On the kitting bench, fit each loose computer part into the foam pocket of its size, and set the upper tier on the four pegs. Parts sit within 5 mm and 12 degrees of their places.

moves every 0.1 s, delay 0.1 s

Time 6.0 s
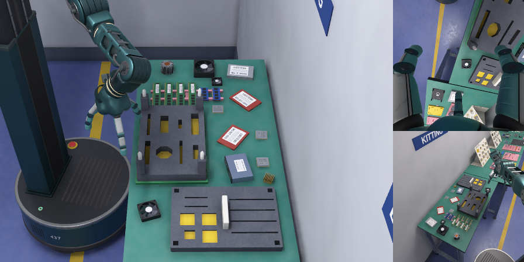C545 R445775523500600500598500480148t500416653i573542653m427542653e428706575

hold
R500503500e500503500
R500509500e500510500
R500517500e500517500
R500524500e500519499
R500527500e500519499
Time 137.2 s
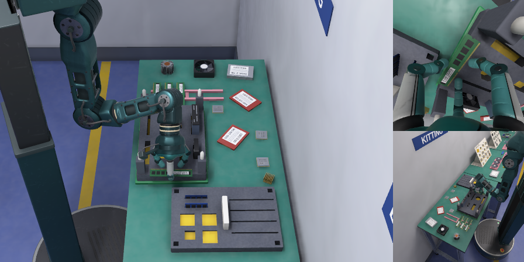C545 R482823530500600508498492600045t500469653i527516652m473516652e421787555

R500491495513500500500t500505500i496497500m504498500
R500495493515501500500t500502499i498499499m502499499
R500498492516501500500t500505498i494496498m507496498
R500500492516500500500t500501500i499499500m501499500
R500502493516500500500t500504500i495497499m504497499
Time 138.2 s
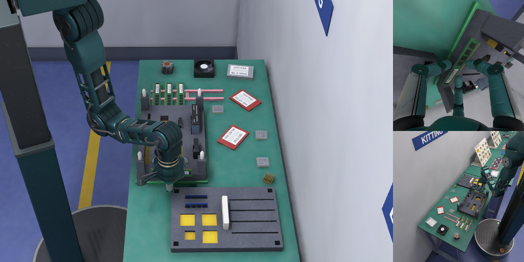C545 R482824526500582557500443582034t500475652i522513652m478513652e433786547

R500504506
R500501508498500500500
R500497507493500501500
R500495505487500501500
R500494505484500500500
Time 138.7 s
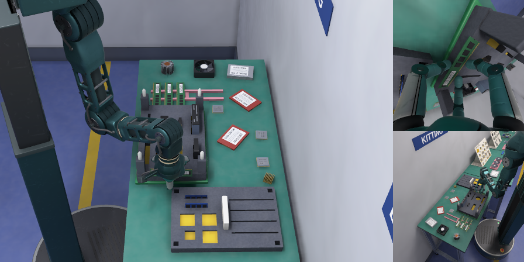C545 R482824529500588548500452588035t500474652i522513652m478513652e430787550

R500494506484500500500
R500494506485500500500
R500496506485500500500
R500497507484500500500
R500497507484500500500
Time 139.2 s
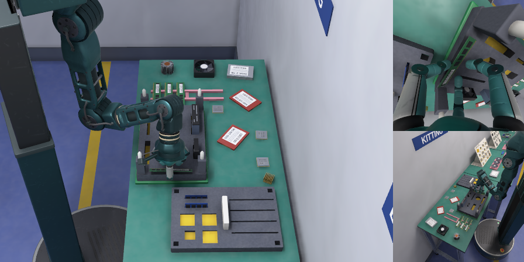C545 R482821531500598520500480598035t500474652i522513652m478513652e424787555

R500498508485500500500
R500499507486500500500t500502500i498499500m502499500
R500498504491500500500t500508500i493496500m507496500
R500497501t500504500i497498500m503498500
R500496500t500504499i495497498m506497498
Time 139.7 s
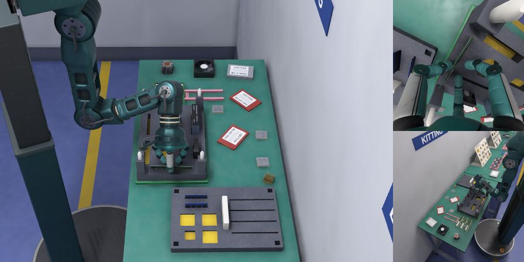C545 R482820533500600499500501600027t500479652i519511652m481511653e421787555

R500496500t500502500i499499500m502499500
Rt500504500i497498500m504498500
Ri498499501
Rt500504500i497498500m504498500
Rt500504500i496498500m504498500
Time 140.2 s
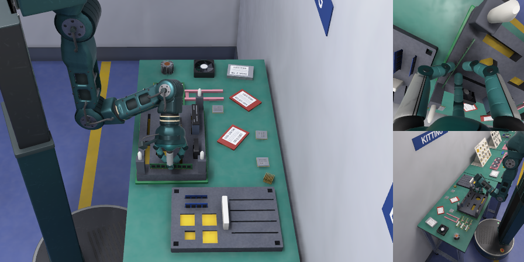C545 R482819533500600500500500600017t500483652i515509652m486508652e421787555

Rt500504500i496498500m504498500
Rt500504500i496498500m504498500
Rt500504500i496498500m504498500
Rt500504500i496498500m504498500
Rt500499500i496498500m504497500
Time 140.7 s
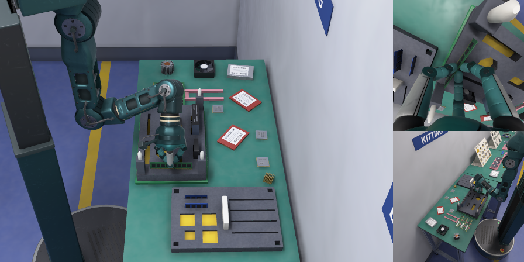C545 R482819533500600500500500600006t500489653i510506653m491505653e421787555

Rt500499500i496497500m505497500
Ri495497500
Rt500503499i498499499m503498498
Rt500507497i494496495m507496495
Rt500510495i490494492m511493492
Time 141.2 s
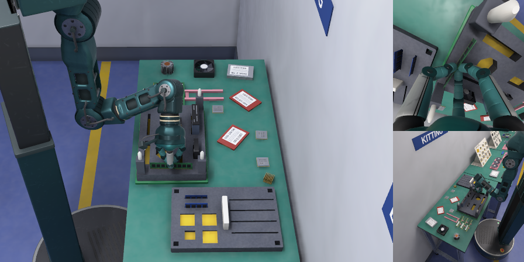C545 R482819533500600500500500600002t500488653i507504653m493504653e421787555

R500500500t500511495i488493492m513493492
R500498500m512493492
R500492499499500499500
R499476494497497496500
R499461488495494494500
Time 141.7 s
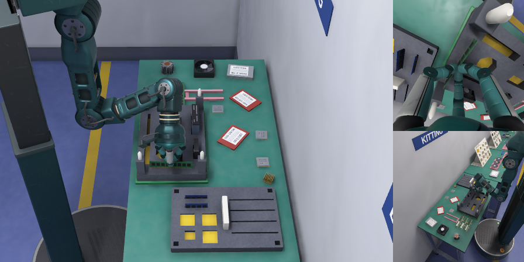C545 R482814532503600498498502600000t500490652i506504652m494503652e422787555

R507456481493495494500
R518460475493497496500
R530470471496498499500
R540480470499500501500
R546488472502502503500
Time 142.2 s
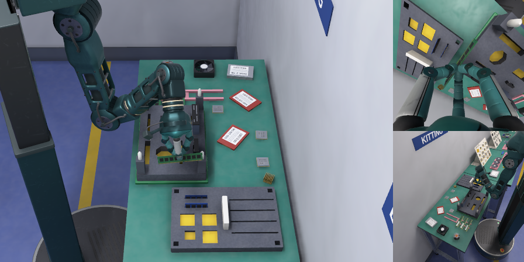C545 R494796519508599490493510599000t500490652i506504652m494503652e441785551

R548494475504503503500
R550499479506503504500
R552504483507504505500
R552510487504503503500
R551516490
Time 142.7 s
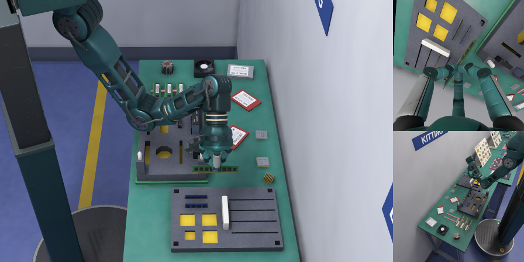C545 R521796508499600500498500600000t500490652i506504652m494503652e467774542

R548524495500500499500
R544530500
R536538504
R527541507
R516537507
